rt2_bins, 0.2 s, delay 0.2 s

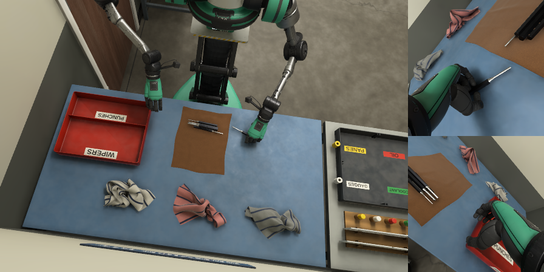R 417 -232 935, 1 0 -100, 98 18 1, 50, tips 15 14 124, 21 79 125, 4 79 125, -12 80 122, -27 82 110. L 473 223 816, 1 0 -100, -93 36 -1, 7, tips 17 -31 106, 18 -63 108, 7 -43 74, -10 -40 66, -22 -39 59. Base. Camera 997 -25 2083, -36 2 -93, -13 99 7

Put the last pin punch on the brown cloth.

0 128 128 128 128 128 128 122 128 128 128 128 128 128 128 128 128 128 128 128 128 128 128 128 128 128 128 128 128 246 128 129 128 128 129 128 128 128 128 128 128 128 128 128 128 128 128 128
